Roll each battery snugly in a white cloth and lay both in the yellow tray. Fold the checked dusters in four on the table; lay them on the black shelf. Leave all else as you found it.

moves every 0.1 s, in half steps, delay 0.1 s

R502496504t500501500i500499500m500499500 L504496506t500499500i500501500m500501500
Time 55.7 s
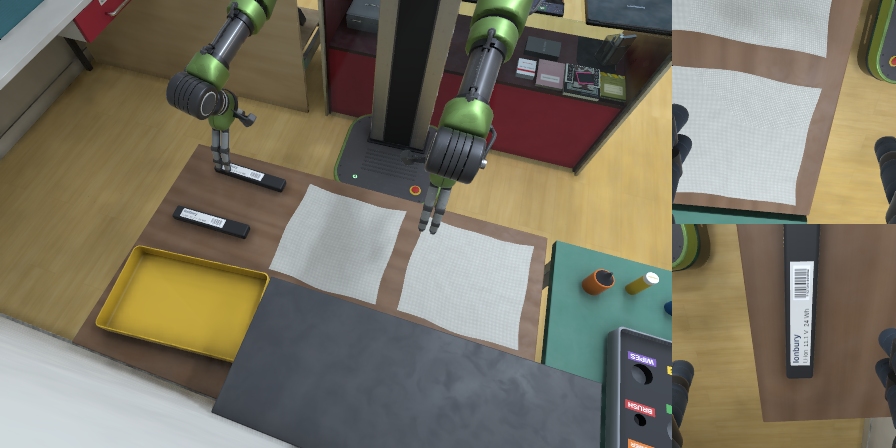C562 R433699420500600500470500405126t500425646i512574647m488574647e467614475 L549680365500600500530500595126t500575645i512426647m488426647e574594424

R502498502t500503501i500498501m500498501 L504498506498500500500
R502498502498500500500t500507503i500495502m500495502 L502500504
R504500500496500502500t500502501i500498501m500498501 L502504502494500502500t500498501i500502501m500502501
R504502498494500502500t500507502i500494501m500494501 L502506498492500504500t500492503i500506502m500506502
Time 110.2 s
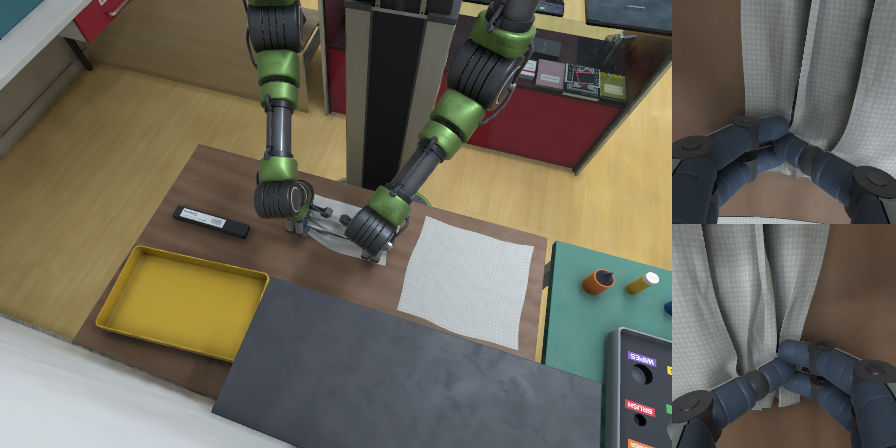C562 R476723373501600500465500406000t500498639i512505643m488505642e470627433 L520723355500600500535500593000t500502640i512495643m488495643e564626394

Ri500492497 Li500509497
Rt500508497m500492497 Lt500491496
Ri500491497m500491497 Lm500509496
Rt500509496 Lt500490495i500509496
hold
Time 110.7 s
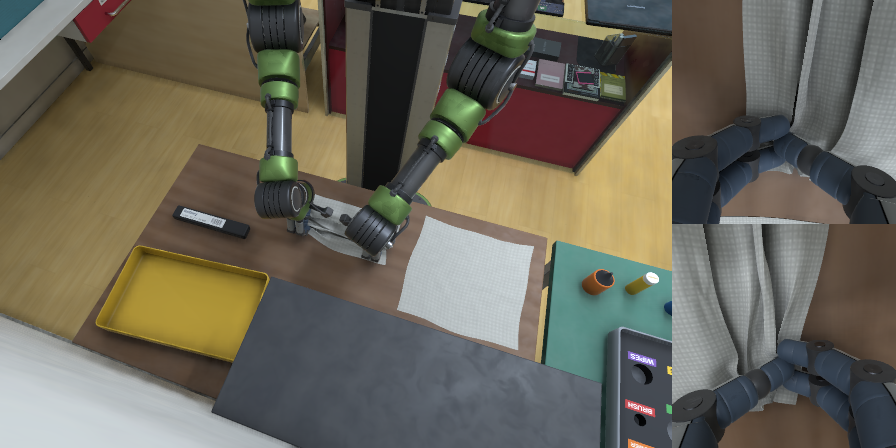C562 R476723373501600500465500406000t500498640i512504643m488504643e470627433 L520723355500600500535500593000t500502640i512495644m488495644e564626395

Rt500510495i500491496m500491496
R500502502i500491496m500491496 Li500510496m500510496
R500500502t500495505i500501503m500501503 L502502504
R500496502 L502498504
R500494504i500500503 L502496502
Rt500501502i500497501m500498501
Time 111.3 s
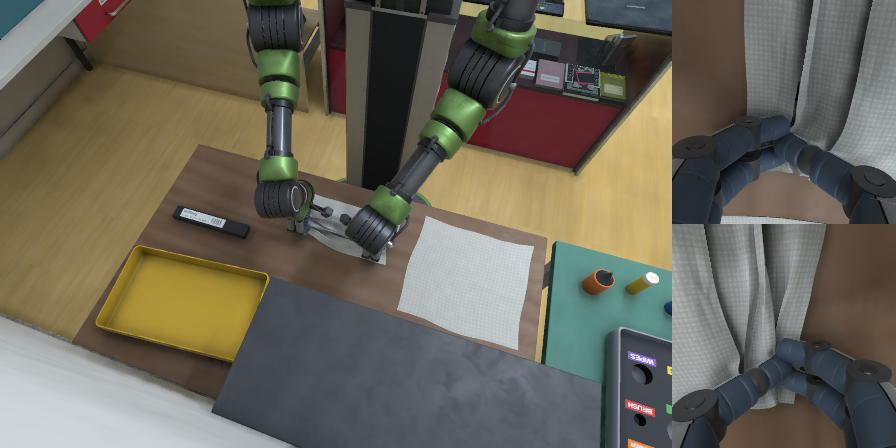C562 R476723373501600500465500406000t500496643i512504645m488504645e470627433 L520723355500600500535500593000t500502640i512495644m488496644e565626395

Rt500502501i500496500m500496500 Lt500490495
Rt500503501
R500500502t500505498i500494498m500495498 Li500510496
Rt500513493i500488494m500489495 Lt500490495m500510495
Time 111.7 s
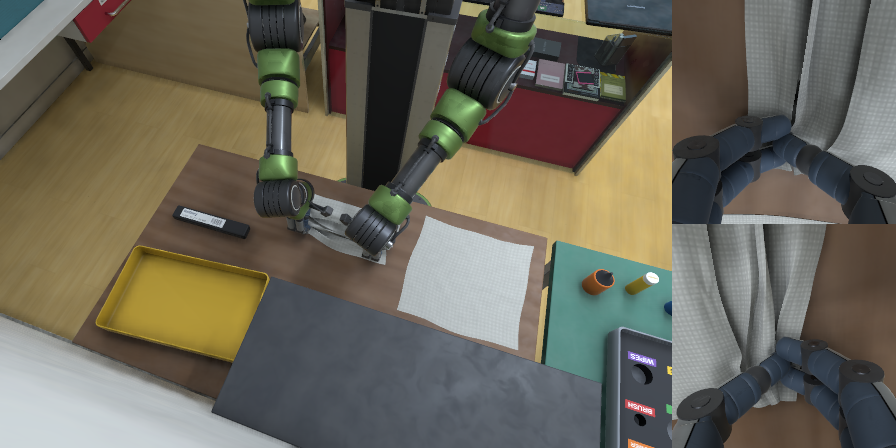C562 R476722373501600500465500406000t500496646i512503647m488503647e470627433 L520723355500600500535500593000t500501641i512496644m488496644e565626395

Rt500520487i500482490m500483491
Rt500520488i500482490m500483491
Lt500489494i500510495
Rt500517490
Rt500517490
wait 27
R502498502t500516491i500484492m500485492 Lt500490495
R504500506504500500500t500508495i500492495m500493495 L502498504504500498500t500497499i500504498m500504498
R504502508508500498500t500498500i500501499m500501499 L502496504508500498500t500508503i500494501m500494501
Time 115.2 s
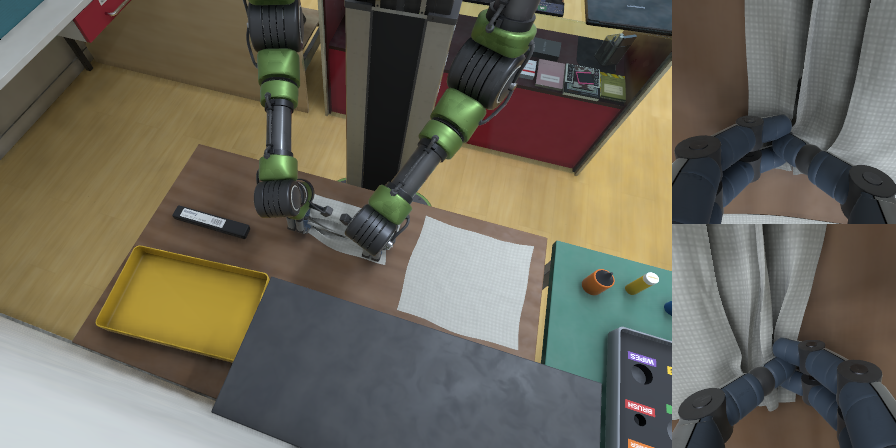C562 R476722373501600500465500406000t500499644i512501646m488502646e470627433 L520723355500600500535500593000t500501641i512496644m488496644e565626395

R502502502510500498500t500485502i500514500m500513500 L500496500510500496500t500515504i500489502m500489502
R498500494510500496500i500515500m500513501 L498498494510500496500t500514504i500489502m500489502
R496500486512500496500i500516501m500514501 L496498488510500496500
R494500482510500496500t500493501i500512501m500508501 L496498486510500496500
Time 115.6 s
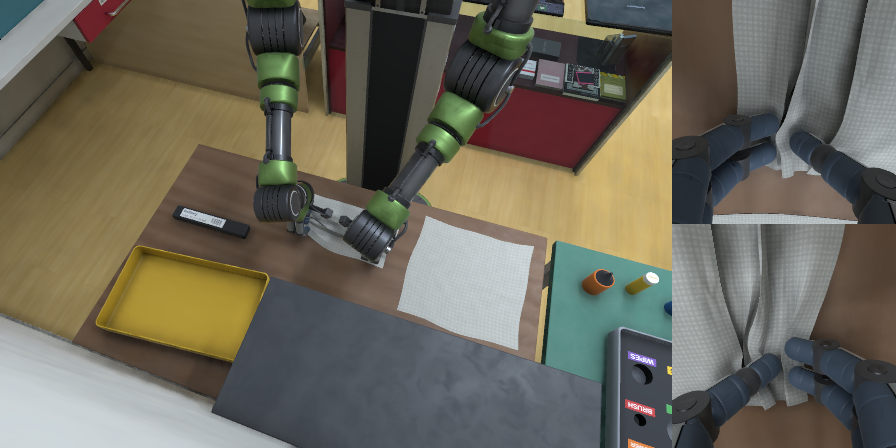C562 R476723373502600505465506407008t500487645i512512646m488511646e470627430 L520723355502600506535494593011t500514645i512487646m488487646e563625392

R494502480t500497500i500509501m500507501 L494498484
R494504480504500498500t500499500 L494498482
R494502480i500508501 L494500484502500500500
R492502480t500504499i500501501m500500501 L494500484
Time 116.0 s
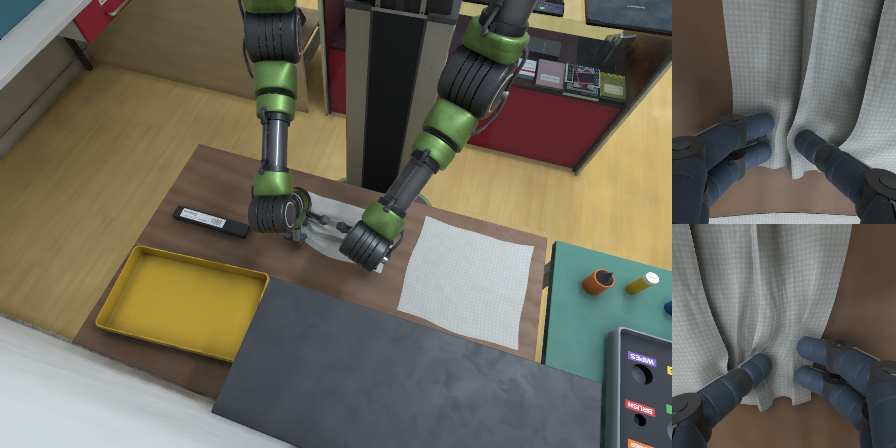C562 R475723370504599509465510407016t500483646i512517645m488515645e470626424 L519722352504599509535490593014t500516645i512485646m488484646e559623387

R492502480t500508497i500497500m500497499 L494502484
R492504480t500511495i500492498m500493498 L494502484
R492502480t500509496i500494499 L494502484
R492500478t500493502i500502502m500504502 L496502484m500499501
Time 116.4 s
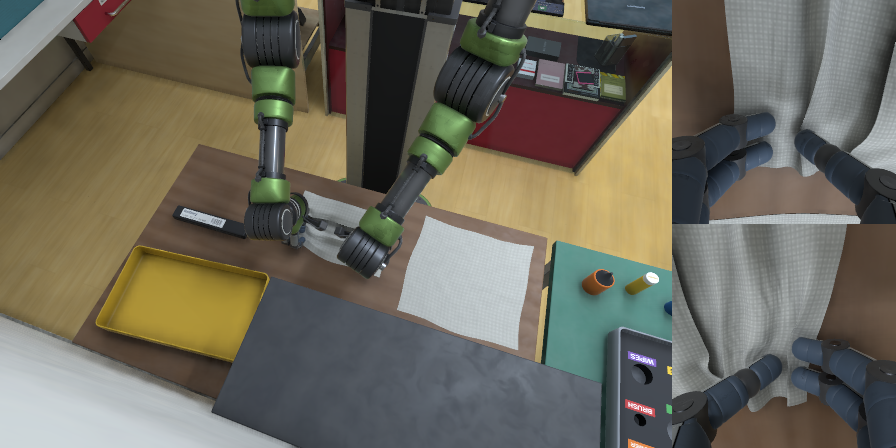C562 R474723367504599510465510407003t500492642i512513644m488511644e469625419 L518723350503599510535490593014t500516645i512486646m488485646e556622384

R494500480i500504504 L496502484i500498501
R494502480t500491504i500506504 L496502484
R494504482m500505503 L496502484i500497502m500497502
R494504480i500507503m500505502 L494502482
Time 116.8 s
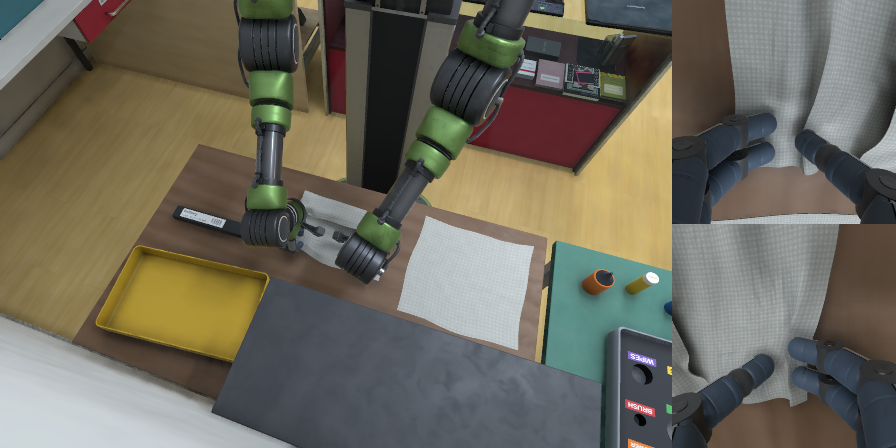C562 R473723363504599510465511407011t500484645i512511645m488512645e469624415 L517723347503599510535489593013t500517646i512486646m488487646e554621381

R492502478i500509504m500506503 L494502482i500496502m500496502
R492504478m500507503 L494504482m500495502
R492504480i500510504m500508503 L496504482i500495502
R492504482 L496502484m500494502
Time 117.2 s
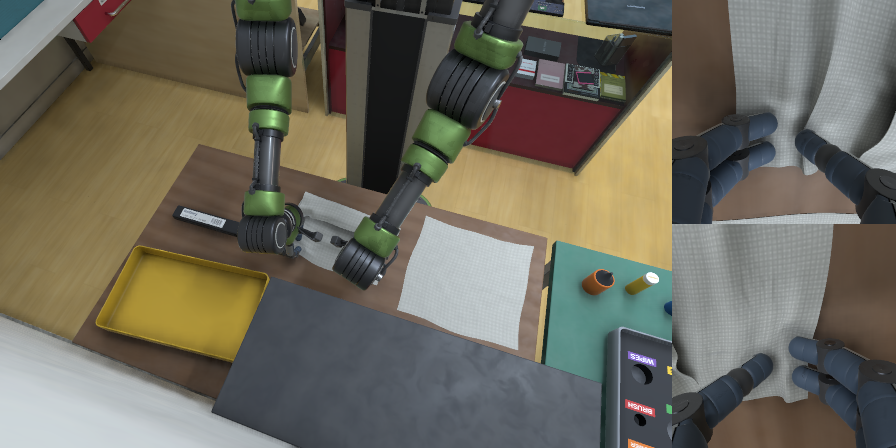C562 R471722360504599510465510407012t500483646i512512646m488513646e468623411 L516723344503599510535490593013t500517646i512487646m488487646e552619377

R494504486i500511503m500508503 L498502488i500494502m500493502
R496502488m500508503 L498502490
Ri500511503m500508503 Li500493502m500493502
Ri500510503m500508502
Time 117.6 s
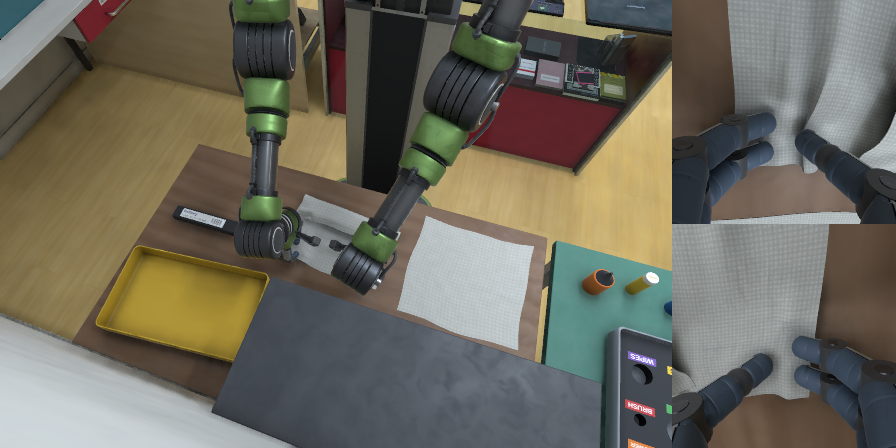C562 R470722357504599510465510407014t500483646i512515647m488514647e468621408 L515722342503599510535490593014t500517646i512486646m488486646e550618375

Rm500508502
Lm500494502
L500504502i500494502
Ri500508502
Rt500499500i500509502m500507502 Lt500502500i500493502m500493502
R500502502498500502500t500497499i500511501m500509501 L502504504498500500500t500503500i500491502m500491502
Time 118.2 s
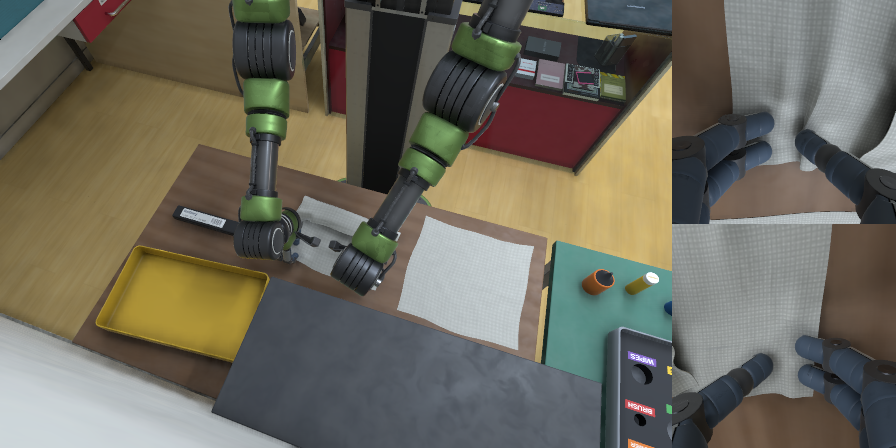C562 R470722357504599509465510407017t500483646i512517647m488517647e468621407 L515722342503599510535490593015t500517646i512485647m488484647e550617374

R500496502496500502500t500498499i500510501m500507501 L502502508494500502500t500501500
R500490504496500502500t500495500i500513501m500511501 L504502512492500502500t500504500i500487501m500487501
R502486506494500502500t500497501i500509501 L506502514492498502500t500501500i500491501m500491501
R502480506494500502500t500494501i500507500m500506500 L506502514494498502500t500506500i500486500m500486500
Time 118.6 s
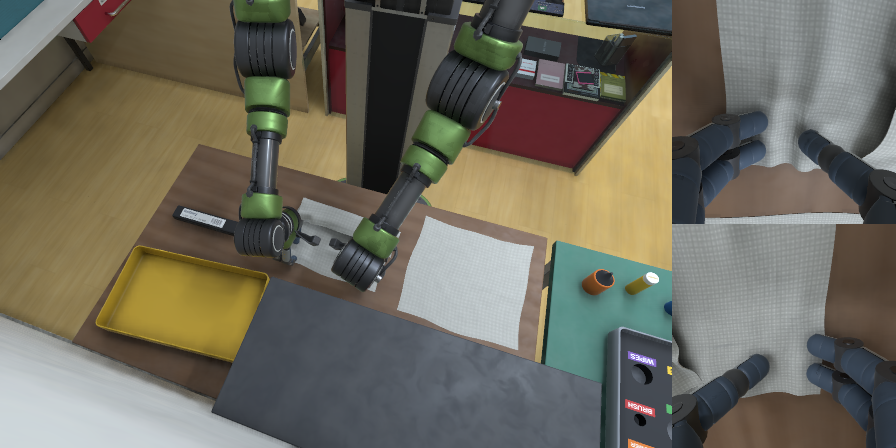C562 R470721357503600508465508407029t500480645i512527648m488525648e468622410 L515722342503600507535493593024t500520646i512478647m488478647e552619377

R504478508494500502500t500496500i500497499m500498499 L506502512t500503500i500491501m500491501
R504476506494498502500t500494500i500498499m500499499 L504502512496500500500t500507500i500488500m500488500
R504478508494498502500t500497500i500496499m500498499 L504502512t500504500i500492500m500492500
R504476508494496502500t500494500i500502499m500503499 L504502512498500500500t500507500i500490499m500490499
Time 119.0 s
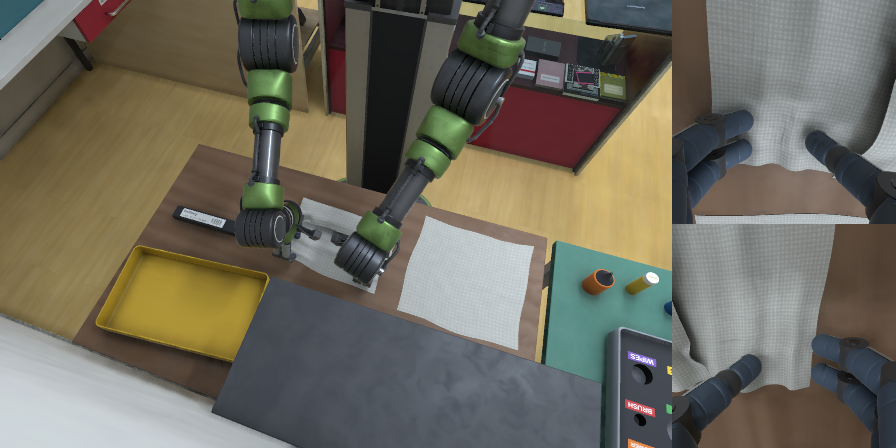C562 R471718358502600504465505406036t500474646i512528647m488527647e469624415 L516722344502600504535496594040t500525646i512469647m488468647e555621382

R506476512496496502500t500498500i500499500m500500499 L504502512
R508474512496494502500t500493500i500506500m500506500 L504502510t500507499i500492499m500493499
R510476512496492502500 L504500510t500505500
R508480510496494502500 L504500508t500503500i500497500m500498500
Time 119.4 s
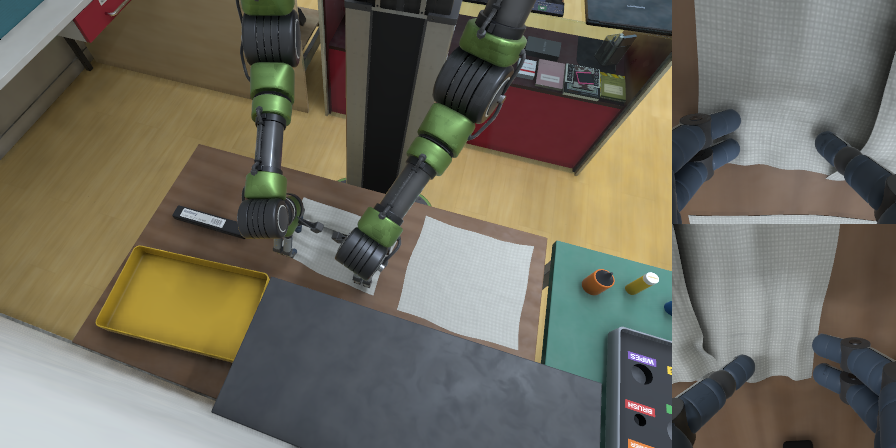C562 R471714359500600502468502405044t500469646i512530647m488529646e469625421 L516722345502600503535496594054t500532645i512461646m488460646e556622384

L504500506i500500501m500501500
Li500498501m500499501
Rm500501500 Lt500491498i500506500m500506500
Lt500483496i500514499m500513499
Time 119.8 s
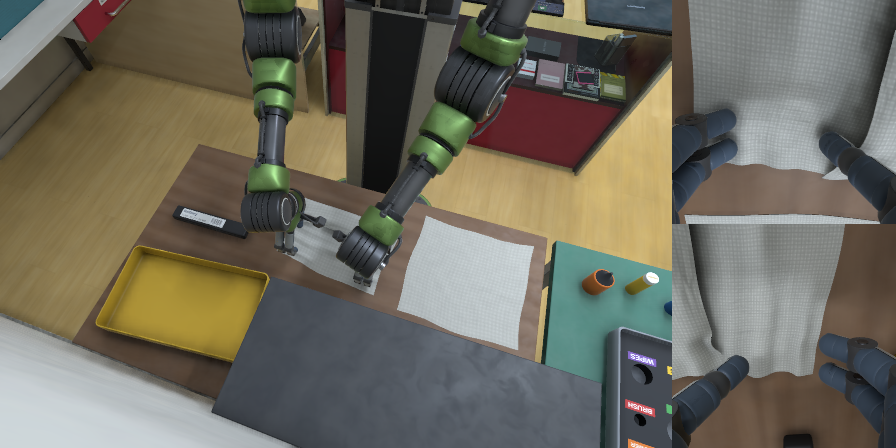C562 R472712360500600500470500405050t500466646i512533647m488532647e470626424 L517722346502600503535496594058t500534646i512459646m488459646e557622384

Lt500478494i500519498m500518498
Lt500507502i500504501m500503501
Lt500515503
hold
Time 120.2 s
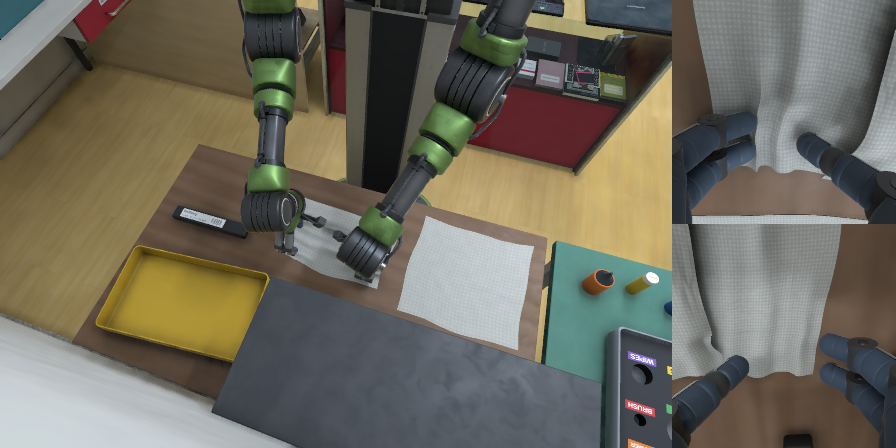C562 R472712360500600500470500405050t500466646i512533647m488533647e470626424 L517723346502600503535496594033t500522644i512472646m488471646e557622384

Li500496501
Li500496500m500497500
hold
Lt500501500i500496500m500497500
R502498502498494500500 L500494502498500500500i500496500m500497500
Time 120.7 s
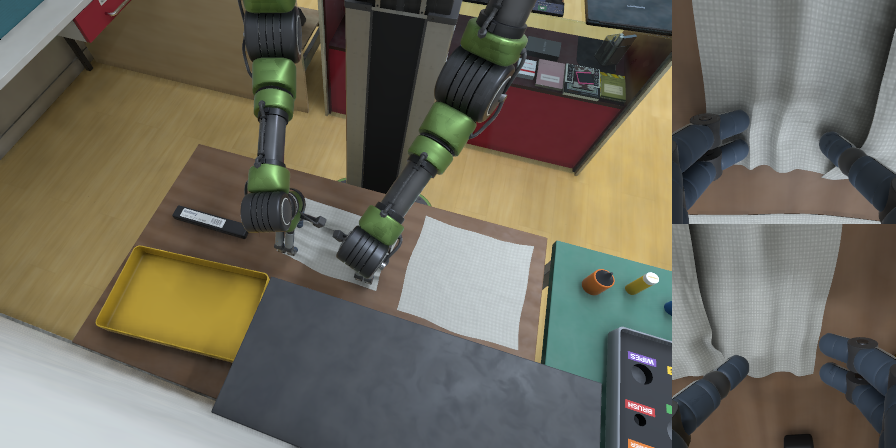C562 R472712360500600500470500405050t500466646i512533647m488533647e470626424 L517722346502600503535496594050t500534645i512467646m488467646e557622385

R504496506494488502500t500499500i500501500m500501500 L502486502498500502500t500502501i500495501m500495501
R506492510490478502500 L506472502494500502500t500502500i500497500m500497500
R508490514486468502500t500498500i500502500m500502500 L510460504492500504500t500503500i500498500m500498500
R510488516484458502500 L514452504490502504500t500503500m500499500
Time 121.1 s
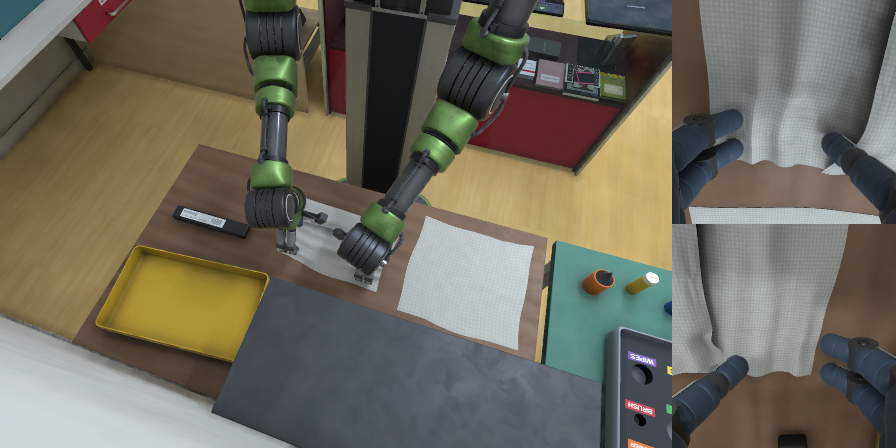C562 R473712361499600497477497403051t500466646i512533647m488533647e470626426 L517720346501600501535498594056t500536646i512463647m488463647e559623387

R510490518484450502500t500498500i500502500m500502500 L516448504490502504500i500499500m500499500
R512490518488446500500t500498500m500502500 L520454504490500504500t500502500m500499500
R514492516492442500500t500498500i500502500m500502500 L524464504490500504500
R516492516498442500500 L530474505490498504500
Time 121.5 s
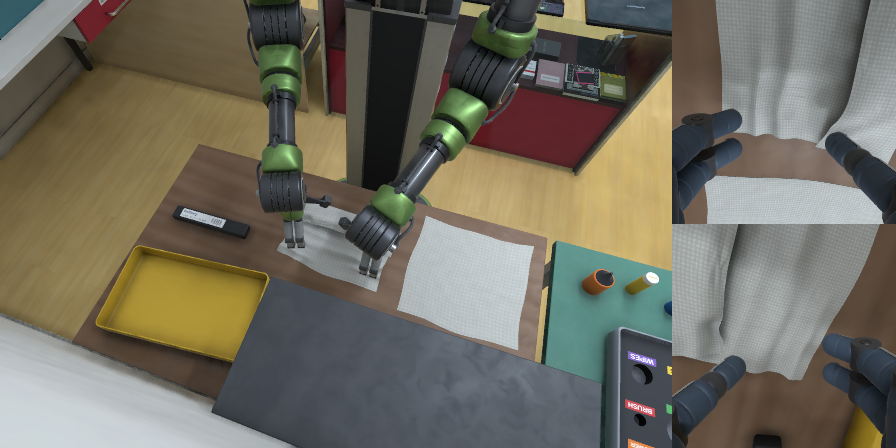C562 R474710363501599489505489401055t500463646i512535647m488535647e471627433 L520712346498600496535504593059t500539646i512462646m488463647e565626394

R516492514500440500500t500498500i500502500m500502500 L536478505490498502500
R518494514500440500500t500499500 L542480509492498502500
R518494514502440502500t500498500i500502500m500502500 L548482511492498502500
R520494514502440502500t500499500 L552484513492498502500
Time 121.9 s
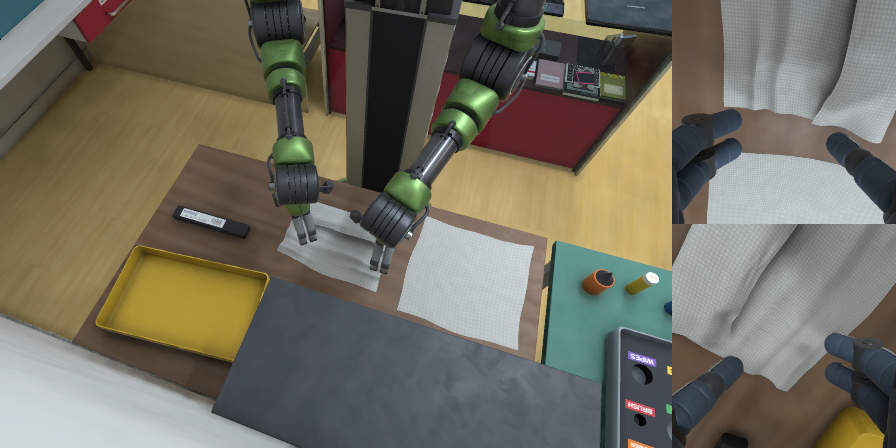C562 R477709365505599489537488408058t500462646i512537647m488537647e471627437 L525709347496600491534510593060t500539646i512462646m488462647e571627401

R520494512502440502500t500498500i500502500 L556486513492496502500
R522494512502440502500t500499500m500501500 L558488515492496502500
R522496512502440502500t500499500m500502500 L558488515492496502500
R522496512502440502500t500499500i500501500 L558490515492496502500
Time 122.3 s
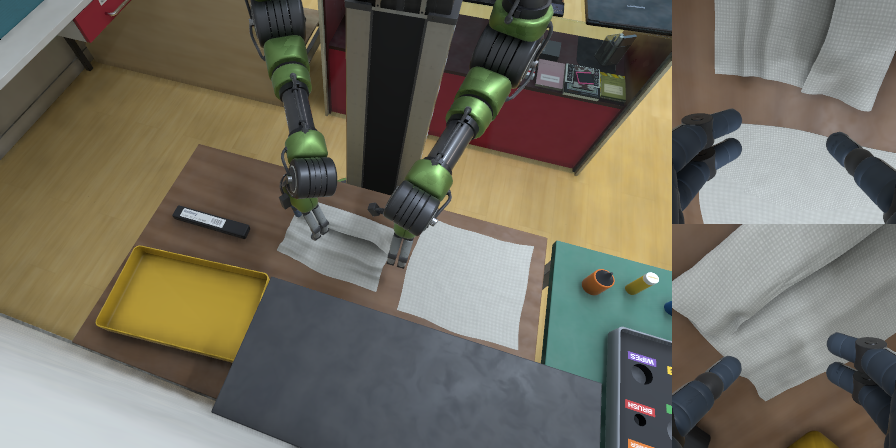C562 R481708367507599492566490426061t500460646i512538647m488538647e471627439 L534706349495599487532514593060t500539646i512462646m488462647e577627409

R522496512502440502500t500498500i500502500 L558490515492496502500
R522496512502440504500 L556492515
R522498510500440504500m500501500 L552492515494498500500
R522498510500440502500 L548494515494498500500
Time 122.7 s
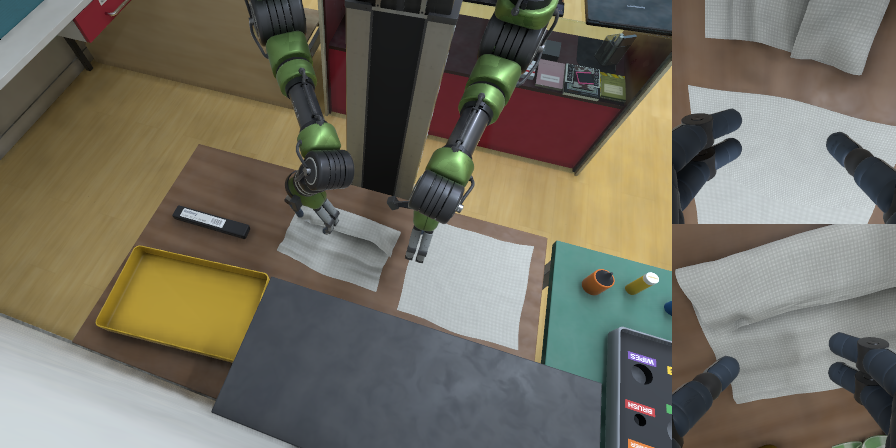C562 R484708368507600496588492452064t500459646i512540647m488539647e470627441 L544705351494598483530518594060t500539646i512462646m488462647e581626417

R522498510500440502500m500501500 L542492513
R520498512500440502500 L540494515496500502500
R520500510500440504500t500499500i500501500m500501500 L536494515496500502500
R520500510500440504500 L534494515
